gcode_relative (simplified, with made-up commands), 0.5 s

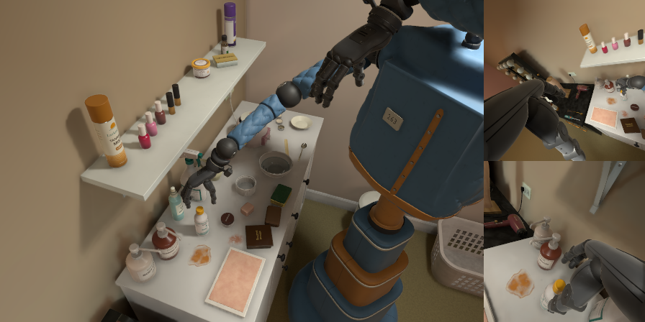R 622 -313 188, 8 24 -97, 94 -35 -1, 72, tips 16 3 124, 28 91 125, 6 92 125, -16 88 122. L 364 -44 720, 0 0 -100, -100 0 0, 96, tips 17 13 122, 29 -106 124, 6 -107 125, -18 -107 121. Camera 837 408 1085, -34 -64 -69, -89 46 0

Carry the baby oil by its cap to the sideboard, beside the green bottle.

T1 G91 G1 X-40.7 Y45.4 Z30.5 A0.0 B0.0 C0.0 S96.0
T1 M100 (thumb) 0.4 -7.8 -1.7
T1 M100 (index) 0.3 9.3 -0.7
T1 M100 (middle) 0.0 8.6 0.2
T1 M100 (ring) -1.1 12.2 -0.6
T2 G91 G1 X-0.4 Y0.2 Z0.1
